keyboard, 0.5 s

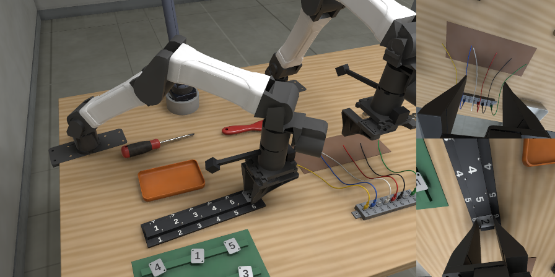R 96 634 514, 1 100 0, -38 0 92, 30. L 359 548 647, -1 100 -1, 93 2 36, 75. Camera 657, 0 67 74, 100 0 0

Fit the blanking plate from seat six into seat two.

R> a1 r9 x3
